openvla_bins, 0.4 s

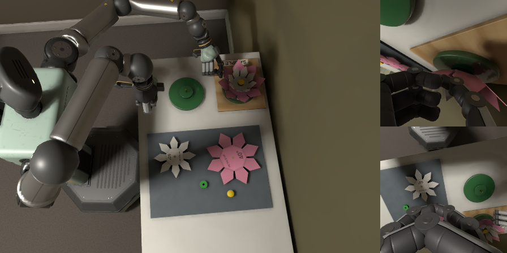R -136 -85 1028, 0 31 95, 2 -95 31, 0, tips 0 -19 137, 23 -40 43, 0 -11 143, -23 -40 40. L 133 -232 1349, 44 77 46, 62 -63 47, 0, tips 0 0 145, 23 -11 108, 0 -11 108, -23 -11 108. Base. Camera 1291, 0 -31 -95

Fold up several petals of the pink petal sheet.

128 128 128 128 128 128 0 128 128 128 128 128 128 128 128 128 128 128 128 164 223 97 113 89 108 0 128 128 128 128 128 128 128 128 128 128 128 128 128 128 128
